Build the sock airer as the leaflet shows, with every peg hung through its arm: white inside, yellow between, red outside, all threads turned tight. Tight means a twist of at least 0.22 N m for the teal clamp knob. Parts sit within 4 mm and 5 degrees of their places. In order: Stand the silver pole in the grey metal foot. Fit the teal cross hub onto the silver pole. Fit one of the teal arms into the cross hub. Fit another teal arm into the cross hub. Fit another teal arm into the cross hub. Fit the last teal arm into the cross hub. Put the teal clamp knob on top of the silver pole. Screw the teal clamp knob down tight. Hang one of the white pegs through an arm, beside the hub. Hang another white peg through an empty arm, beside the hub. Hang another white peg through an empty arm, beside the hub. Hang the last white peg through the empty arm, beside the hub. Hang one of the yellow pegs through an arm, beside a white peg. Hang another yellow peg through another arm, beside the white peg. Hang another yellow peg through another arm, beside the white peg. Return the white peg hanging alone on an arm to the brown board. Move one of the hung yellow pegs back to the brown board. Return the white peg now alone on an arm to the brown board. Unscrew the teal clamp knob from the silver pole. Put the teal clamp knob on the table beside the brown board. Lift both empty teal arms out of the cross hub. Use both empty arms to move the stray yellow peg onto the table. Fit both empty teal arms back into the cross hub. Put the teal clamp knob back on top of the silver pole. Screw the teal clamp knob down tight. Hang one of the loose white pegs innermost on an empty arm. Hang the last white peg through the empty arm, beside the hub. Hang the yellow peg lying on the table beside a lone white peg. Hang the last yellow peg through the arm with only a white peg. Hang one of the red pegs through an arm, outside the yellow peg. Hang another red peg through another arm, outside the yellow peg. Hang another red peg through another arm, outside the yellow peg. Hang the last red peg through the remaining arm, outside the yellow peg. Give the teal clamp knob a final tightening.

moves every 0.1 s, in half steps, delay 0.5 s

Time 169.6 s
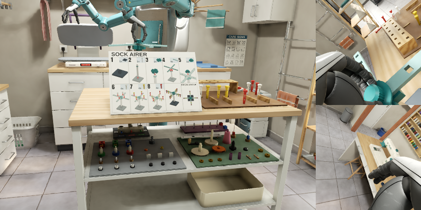C516 R335477729500600500441500419096t515488623i521606624m504606625e385476786 L470506616499600501405500469025t515474624i524434625m507434625e513445618

Lt500502500i500498500m500498500
Lt500502500i500498500m500498500
Lt500505500i500494500m500494500
Lt500508500i500490500m500490500
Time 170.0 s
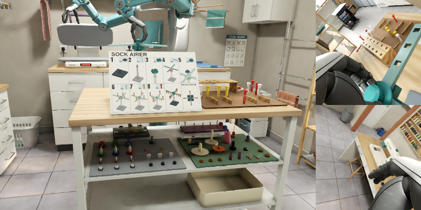C516 R335477729500600500441500419096t515488623i521606624m504606625e385476786 L470506616500600501400500498027t516475624i524433625m507433625e512442619

Lm500492500
hold
hold
L502502499500484500500e497494502
L501502497500466500500e495494503
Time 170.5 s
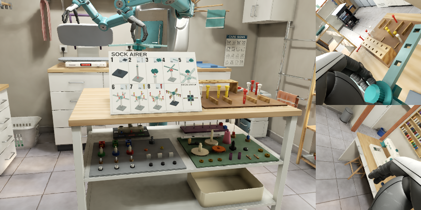C516 R335477729500600500441500419096t515488623i521606624m504606625e385476786 L470505616500600501400500498033t515478624i524430625m507430626e513442619

L501500497500446500500
L499500498500430500500e505506497
L500500500500412500500
L500500500500396500500
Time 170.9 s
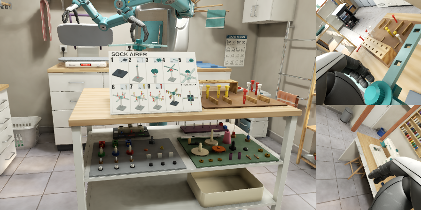C516 R335477729500600500441500419096t515488623i521606624m504606625e385476786 L470505616500600501400500498048t515485624i524422625m507422626e513442619

L502502499500388500500e551510475
L502500499500388500500
L500500500500388500500
L501500502503388501500
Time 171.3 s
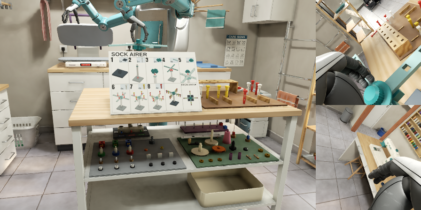C516 R335477729500600500441500419096t515488623i521606624m504606625e385476786 L470506616500600500407500462048t515485624i524422625m507422626e513442619

L503498501501388502500e605490480
L502498499501388502500
L500498500500388500500e603478499
L501500502500388500500e594470507
